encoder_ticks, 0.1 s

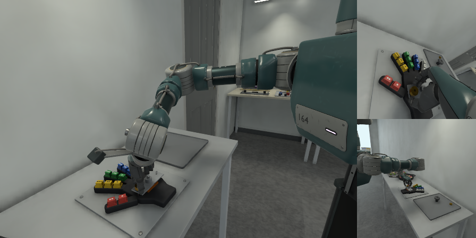R joints 86 21 -105 100 62 -107 147, 517 -71 66, 2 -3 -100, 39 -92 4, 32, tips 15 23 124, 24 70 126, 6 71 125, -10 41 65, -22 39 58. Torso joints 722. Base. Camera 385 355 407, 2 -95 -31, -100 -1 -3
3032,2292,849,3188,2754,827,3716,32,15,23,124,24,70,126,6,71,125,-10,41,65,-22,39,58,722,0,0,2048

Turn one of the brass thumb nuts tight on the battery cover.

3051,2337,843,3247,2715,892,3611,33,15,23,124,24,70,126,6,71,125,-10,41,65,-22,39,59,722,0,0,2048
